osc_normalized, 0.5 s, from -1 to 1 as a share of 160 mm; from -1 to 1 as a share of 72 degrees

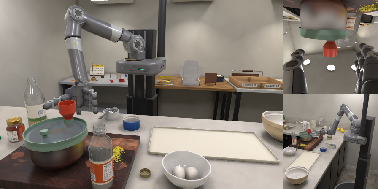R 699 -4 191, 88 47 -1, -47 88 0, 152, tips 0 -92 176, 30 91 178, 0 91 178, -30 91 177. Base. Camera 1283 506 445, -90 -33 -28, -35 94 0

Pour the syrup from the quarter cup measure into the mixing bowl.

[0.002, -0.167, 0.137, -0.281, 0.040, 0.021, -0.72, 0.000, 0.086, 0.000, 0.000, -0.100, -0.005, 0.000, -0.098, 0.000, 0.000, -0.111, 0.000, 0.000, 0.000, 0.000]
